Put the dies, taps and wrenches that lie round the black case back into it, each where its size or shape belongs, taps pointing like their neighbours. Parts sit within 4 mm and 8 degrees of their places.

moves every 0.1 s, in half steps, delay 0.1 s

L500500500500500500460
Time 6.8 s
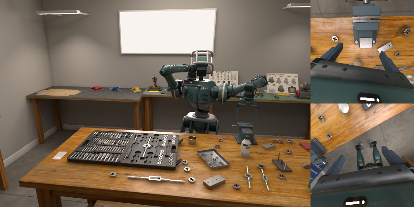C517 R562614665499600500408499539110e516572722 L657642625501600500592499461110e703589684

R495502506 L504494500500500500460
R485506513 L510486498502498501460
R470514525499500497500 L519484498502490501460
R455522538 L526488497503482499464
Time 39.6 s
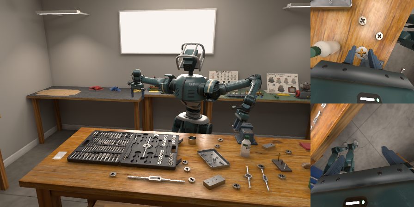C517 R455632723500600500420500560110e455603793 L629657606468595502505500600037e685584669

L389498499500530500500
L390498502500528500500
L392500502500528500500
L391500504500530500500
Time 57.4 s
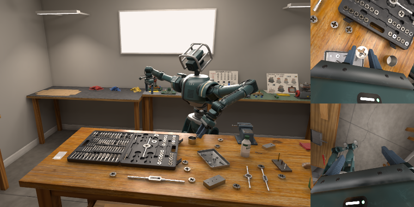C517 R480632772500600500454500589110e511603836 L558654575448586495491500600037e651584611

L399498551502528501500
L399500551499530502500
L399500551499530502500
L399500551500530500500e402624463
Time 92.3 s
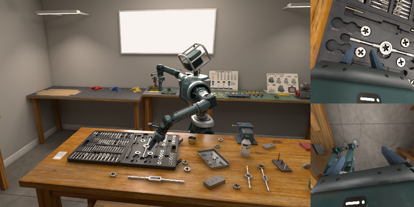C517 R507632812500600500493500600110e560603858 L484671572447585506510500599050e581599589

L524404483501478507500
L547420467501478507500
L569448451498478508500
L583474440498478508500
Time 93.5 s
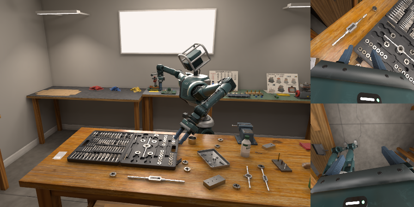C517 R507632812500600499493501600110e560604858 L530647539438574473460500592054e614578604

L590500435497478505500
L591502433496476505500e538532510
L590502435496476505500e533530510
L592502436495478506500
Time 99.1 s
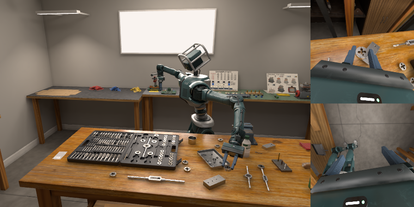C517 R507632812500600500493500600110e560604857 L582665507452557433419500558037e633606610

L420500581500524500500
L420500581500524500500
L421500579500524500500
L420500581500524500500
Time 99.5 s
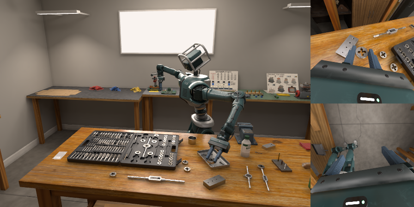C517 R507632812500600500493500600110e560604857 L564665524441557442430500572037e635601612

L422500582499524502500
L422500582499522502500
L424498583500522500500
L424498583500524500500
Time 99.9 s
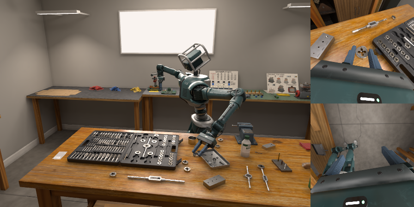C517 R507632812500600500493500600110e560604857 L549665540433556452442500581037e633597612

L425500584500524500500
L425500585500524500500
L427500585500524500500
L427498585500524500500
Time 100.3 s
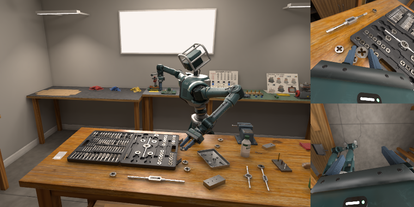C517 R507632812500600500493500600110e560604858 L533665558426557464457500590037e627591608

L430498588500522500500
L433500592500522500500
L436500593500524500500
L438498594500524500500
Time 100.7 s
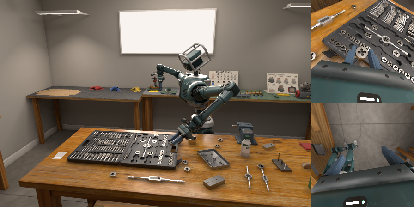C517 R507632812500600500493500600110e560604858 L517665578421557478473501596037e616584602

L442498596500522500500
L445500598500522500500
L449500600501524503500
L453498600501524503500e439500483
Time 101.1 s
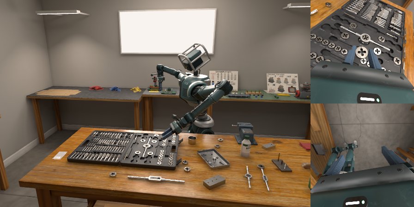C517 R507632812500600500493500600110e560604858 L504665599418557492490500600037e603581598

L460502594500522500500e434496485
L467510586498518499500e436504486
L475520570500516500500e449526486
L481532553502514501500
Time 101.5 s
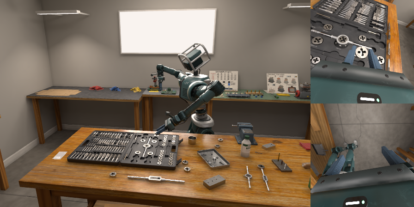C517 R507632812500600500493500600110e560603858 L495666619418557505506501600037e589581594

L487536531502512501500
L495538515500508500500
L499530506
L499522502500502500500
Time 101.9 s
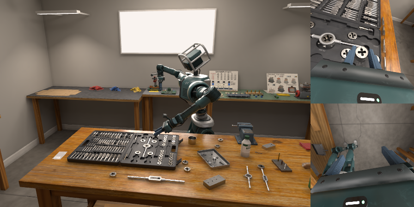C517 R507632812500600500493500600110e560603858 L492673627418556512515500599037e584591591

hold
L501504498
hold
hold
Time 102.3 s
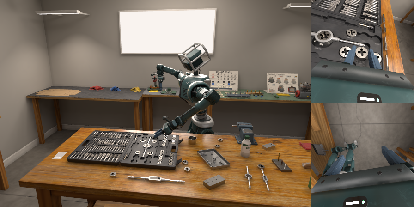C517 R507632812500600500493500600110e560603858 L492677627418556513516500599036e583594590

hold
L500504504
L501510507
L502514505
L500514500
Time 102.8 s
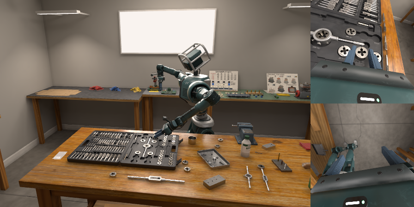C517 R507632812500600500493500600110e560603858 L493678628418556513516500599036e583595590

hold
L500502500
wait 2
L500504500
L500506500500500500510
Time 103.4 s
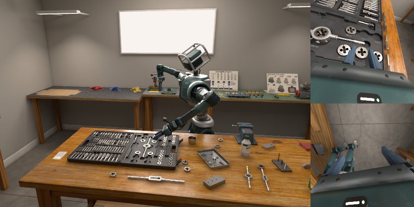C517 R507632812500600500493500600110e560603858 L492679628418556513516500599036e583597590

L500506500500500500509
hold
hold
L500498500
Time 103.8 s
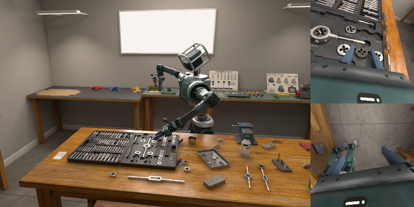C517 R507632812500600500493500600110e560603858 L492680628418556513516500599045e583598590

L502488496
L505478489499498497500
L516476468498496495500
L526478442499492493509
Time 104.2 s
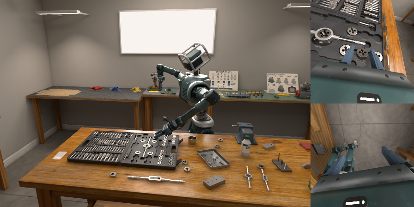C517 R507632812500600500493500600110e560603858 L493677626419557512515500599045e583594590

L536486417500488491500
L544492401499484488500
L547498396499484488500
L548500394500484487500
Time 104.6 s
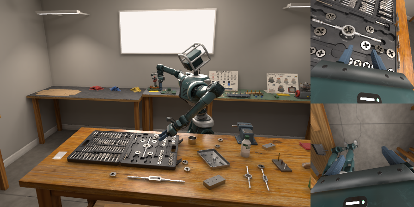C517 R507632812500600500493500600110e560603858 L502674607423563504505500600054e590583594

L548500394500482487500
L549500395500482487500
L549500397502484487500
L547500396502484487500
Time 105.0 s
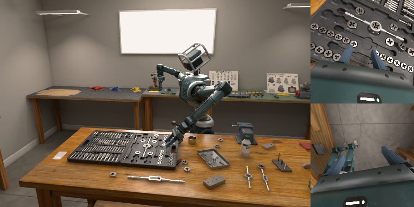C517 R507632812500600499493501600110e560603858 L514675582430572494491500600054e606585597

L547500396502484487500
L547500396503484486500
L546498398503484486500
L545500400502484487500
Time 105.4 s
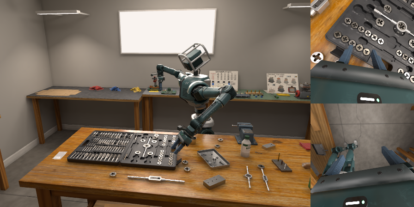C517 R507632812500600499493501600110e560603858 L523675562438578488481499598054e611589598

L541500407501484489500
L537500416501486489500
L532502426503488490500
L526506437502490492500
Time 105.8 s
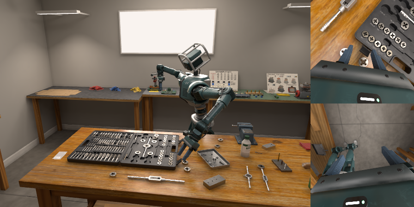C517 R507632812500600499493501600110e560603858 L532675542446583483470500595054e610592597

L523508449501492494500
L518510460500494496500
L509512478
L505514489
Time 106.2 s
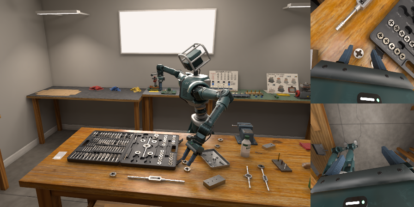C517 R507632812500600500493501600110e560603858 L536677532451585482465500594054e606595595

L502510496
hold
hold
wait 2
L504508502501500498500
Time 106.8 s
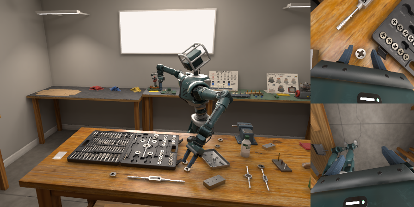C517 R507632812500600500493500600110e560603858 L537678532451585481465500594054e605597594

L505516503
L505520503
L504520502
L504520502
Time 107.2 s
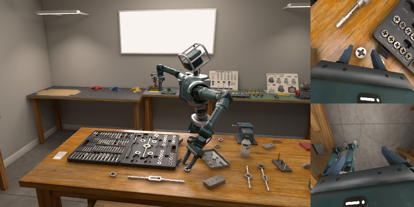C517 R507632812500600500493500600110e560603858 L538681532451585482465500594054e605597594

L499518502
L497518501
L500518500501500498500
hold
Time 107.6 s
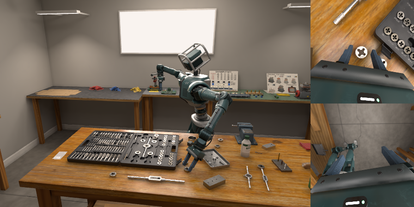C517 R507632812500600500493500600110e560603858 L538685532451585482465500594054e604599593

hold
L500500500500500500475
hold
hold
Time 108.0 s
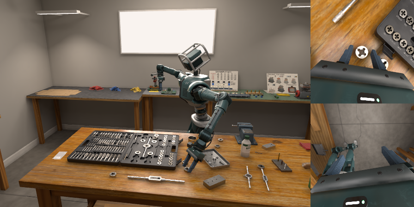C517 R507632812500600500493500600110e560603858 L538686532452586482465500594048e603600593

hold
hold
hold
hold
L500500500500500500490
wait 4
L500488500
L498472504
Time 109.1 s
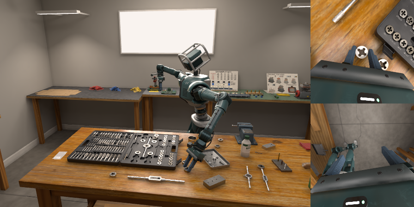C517 R507632812500600500493500600110e560603858 L538686532452586482465500594037e603600593

L493454514500506500500
L484444532500512500500
L470454557500522500500
L457468579499532502500
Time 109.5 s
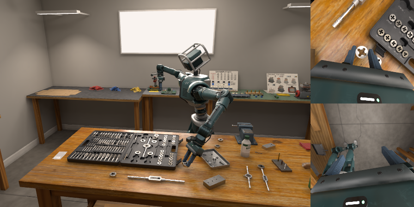C517 R507632812500600500493500600110e560603858 L536678535452586484469500595037e606595595

L449484591499538502500
L450494593500538500500
L447498594502538501500
L447500594502538501500
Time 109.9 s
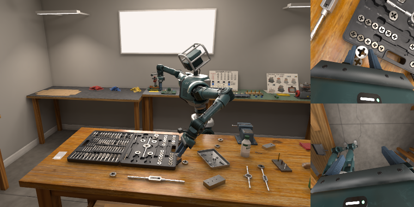C517 R507632812500600500493500600110e560603858 L525673556449586498498501600037e607592596

L449500595502538501500
L449500595500538500500
L449500595500538500500
L449500595500538500500
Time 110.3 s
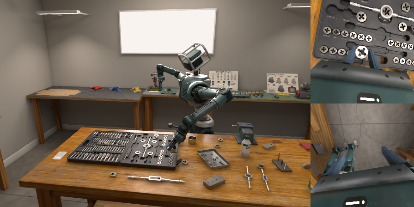C517 R507632812500600500493500600110e560603858 L514673574450586512523500597037e604593594

L449498595500536500500
L449498595500536500500
L450500593502538501500
L449500595502538501500
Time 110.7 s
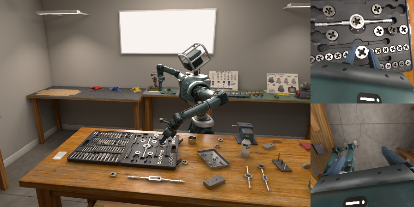C517 R507632812500600500493500600110e560603858 L502673598456586527552500585037e594599591

L449500595500538500500
L450500593500536500500
L448498592500536500500
L450498592500536500500
